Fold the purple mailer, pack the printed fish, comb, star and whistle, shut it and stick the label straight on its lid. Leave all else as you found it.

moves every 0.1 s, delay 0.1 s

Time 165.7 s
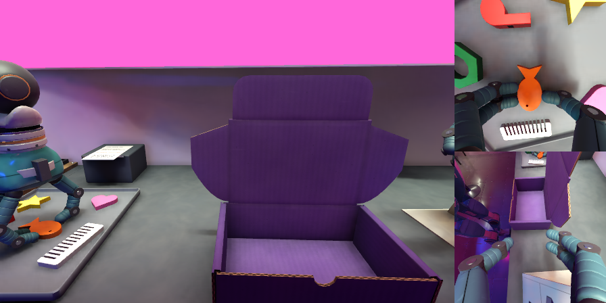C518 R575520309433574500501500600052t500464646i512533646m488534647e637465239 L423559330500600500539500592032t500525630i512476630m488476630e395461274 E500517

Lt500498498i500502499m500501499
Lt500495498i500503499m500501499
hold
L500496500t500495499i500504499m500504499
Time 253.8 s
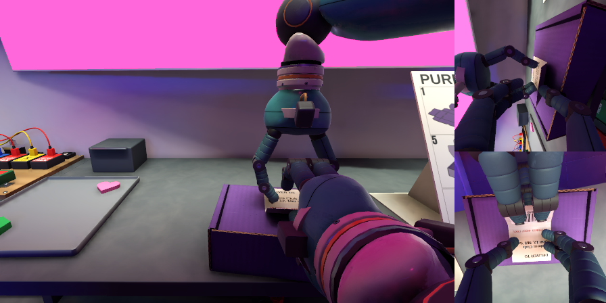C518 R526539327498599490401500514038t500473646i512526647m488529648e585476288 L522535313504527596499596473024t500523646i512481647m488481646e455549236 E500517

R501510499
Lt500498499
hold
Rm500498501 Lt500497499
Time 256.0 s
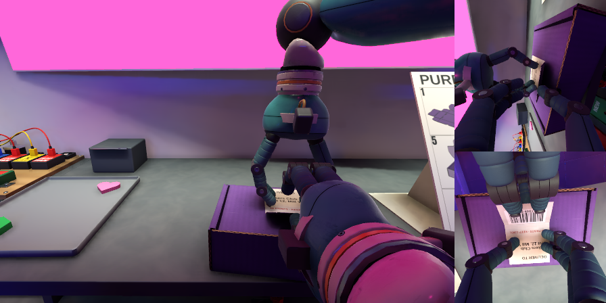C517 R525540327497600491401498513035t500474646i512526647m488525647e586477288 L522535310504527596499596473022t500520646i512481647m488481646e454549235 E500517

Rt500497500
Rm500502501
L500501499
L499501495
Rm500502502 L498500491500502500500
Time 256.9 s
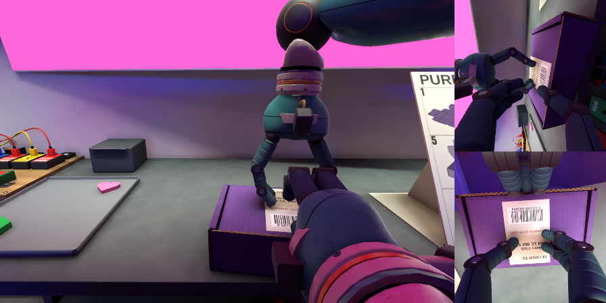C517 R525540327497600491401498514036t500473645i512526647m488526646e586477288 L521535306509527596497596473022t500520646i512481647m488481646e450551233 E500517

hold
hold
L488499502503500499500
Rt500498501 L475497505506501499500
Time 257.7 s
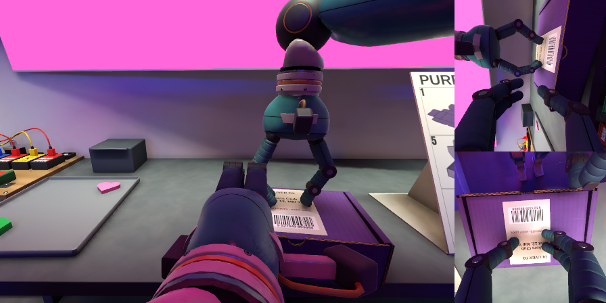C517 R525540327497600491401499514036t500473646i512526647m488526646e586477288 L504533309517520596497598480022t500520646i512481647m488481646e431550233 E500517

R501494493502500498500t500498500m500502502 L452488526493516503500e423458522
R499491487506500499500t500500499 L457486528489518504500e426441529
R498494486506500499500t500501499m500498498 L464484525485515507500e437427537
R498500488504500499500 L470482521482511509500e455423538
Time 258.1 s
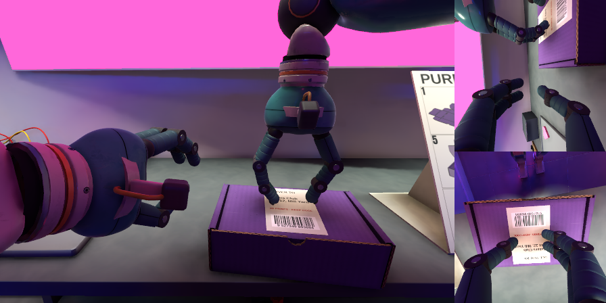C518 R525537324499600496401500514039t500472646i512526647m488528649e588475287 L484527320538532587486595471022t500520646i512481647m488481646e398533242 E500517

R499505490503500499500t500501500 L473482520480509511500
R500510494 L477482516479506511500
R500511498 L483482511481504510500
R500511499 L491490505488502507500
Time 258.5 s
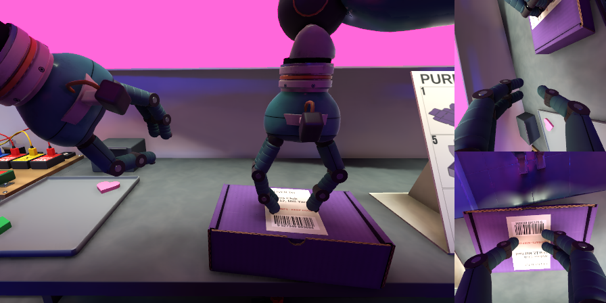C518 R525539320500600500401500514036t500473645i512526647m488526647e590475286 L473518327539560569468580449022t500520646i512481647m488481646e383502256 E500517

R500508500 L497498501
R500502500500500500500
R500497499
R500491496498500500500i500501500
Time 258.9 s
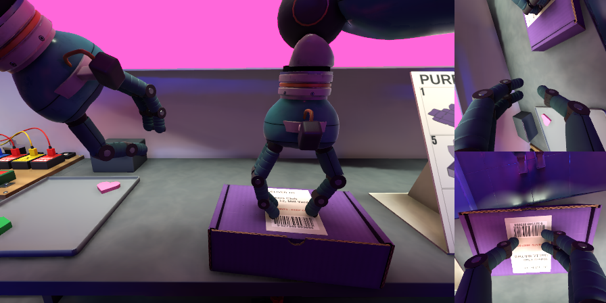C518 R525540320500600500401500514036t500473645i512526647m488526646e590476286 L471517328537567564464574444022t500520646i512481647m488481646e383494260 E500517

R499488493496500501500
R498494489499500500500
R498503488502500500500
R499509492502500500500
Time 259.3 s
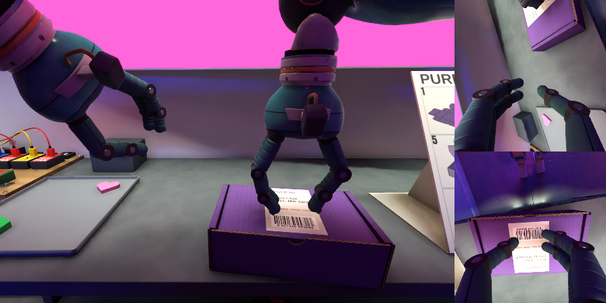C518 R524537317500600499401500514036t500473645i512526647m488526647e591475286 L471517328538567564464575444022t500520646i512481647m488481646e383494259 E500517

R500512497e500502499
R500511500
R500507501
R500501500
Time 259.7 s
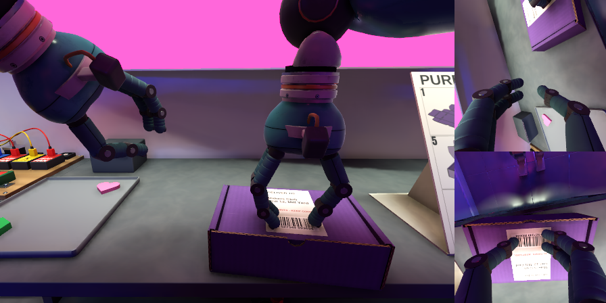C518 R524541316500600500401500514036t500473645i512526647m488526646e592476285 L471517328538567564464575444022t500520646i512481647m488481646e383495259 E500517

R500495500
R501482500
R502470501500501500500
R511464507502505502500
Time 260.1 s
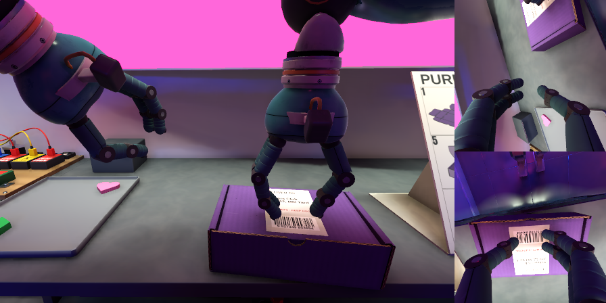C518 R524536315500600500401500514036t500473645i512526647m488526647e592474285 L471517328538567564464574443022t500520646i512481647m488481646e383495259 E500517

R521463514503509505500
R529468518504512507500
R532476520504514507500
R528482517504513506500
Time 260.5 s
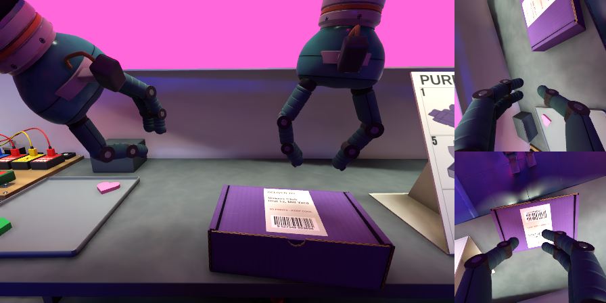C518 R534521322492600506404491528036t500473645i512526647m488526647e600467281 L471517328538567564464574444022t500520646i512481647m488481646e383495259 E500517

R520487513503509505500
R511493507
hold
R500501501500501500500
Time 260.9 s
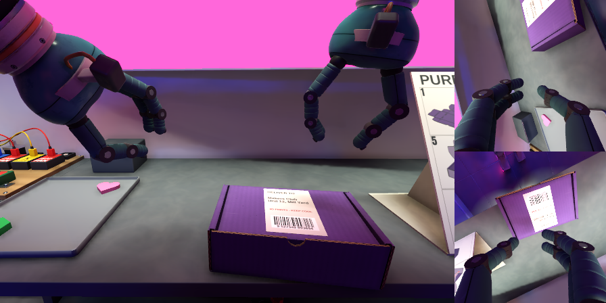C518 R541516326487599510409484538036t500473645i512526647m488526647e608465276 L471517328538567564464574444022t500520646i512481647m488481646e383495259 E500517

hold
hold
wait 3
R499501499 L500500499
hold
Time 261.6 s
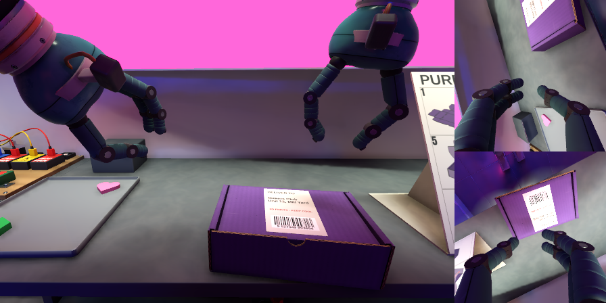C518 R541516327487599510409484538036t500473645i512526647m488526647e608465276 L471517328538567564464574443022t500520646i512481647m488481646e383495259 E500517

hold
hold
hold
hold
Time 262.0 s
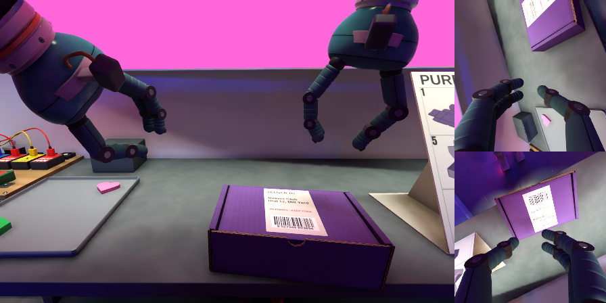C518 R541516326487599510409484538036t500473645i512526647m488526647e608465276 L471517327538567564464574444022t500520646i512481647m488481646e383495259 E500517

hold
hold
hold
hold
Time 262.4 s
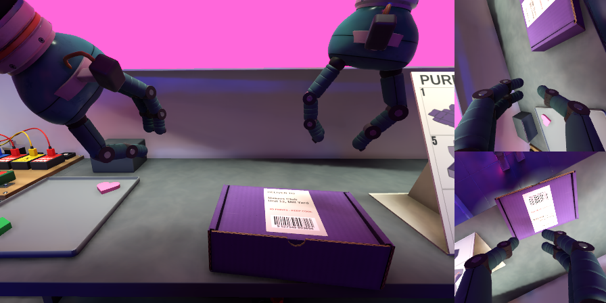C518 R541516326487599510409484538036t500473645i512526647m488526647e608465276 L471517327538567564464574443022t500520646i512481647m488481646e383495259 E500517

done
